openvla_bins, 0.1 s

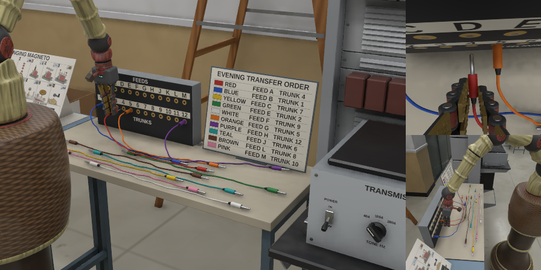R -357 -99 2158, 8 88 47, 85 19 -50, 13. Base. Camera 803, -1 -93 -36

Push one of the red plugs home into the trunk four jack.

129 127 130 128 129 128 0 128 128 128
